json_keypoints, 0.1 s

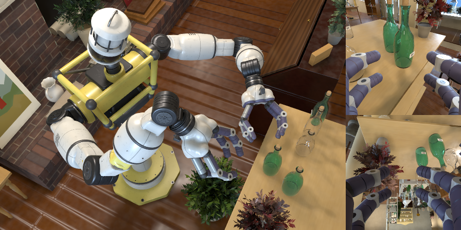R 877 -80 354, 57 28 -77, -40 91 3, 59, tips 29 -42 234, 29 42 235, -29 43 234, -29 -43 234. L 840 248 99, 74 -60 -31, -62 -78 2, 103, tips 30 64 234, 29 -65 234, -29 -64 234, -29 65 234. Camera 1184 -542 1474, -45 35 -82, 71 70 -9
{"right": {"points": [808.0, -113.7, 446.2, 892.9, -116.6, 352.6, 861.0, -44.2, 354.9], "thumb": [29.2, -42.5, 234.4], "index": [29.5, 42.3, 234.7], "middle": [-29.5, 42.7, 234.2], "ring": [-29.5, -42.7, 234.5]}, "left": {"points": [751.0, 319.5, 135.3, 801.8, 199.7, 99.6, 878.5, 296.4, 97.5], "thumb": [29.5, 64.4, 234.2], "index": [29.5, -64.7, 234.4], "middle": [-29.5, -64.2, 234.3], "ring": [-29.5, 64.7, 234.4]}}

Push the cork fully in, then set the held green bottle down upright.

{"done": true}
